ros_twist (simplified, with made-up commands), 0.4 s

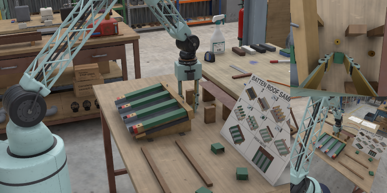R 705 -400 21, 0 0 -100, 58 -81 0, 46. Base. Camera -902 -1069 816, 80 46 -38, 47 -88 -6

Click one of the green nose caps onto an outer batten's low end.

twist: {linear: {x: 0.002, y: 0.000, z: -0.001}, angular: {x: 0.00, y: 0.00, z: 0.00}}
gripper: {position: 0.028}
cmd_vel: {linear: {x: 0.000, y: 0.000}, angular: {z: 0.000}}
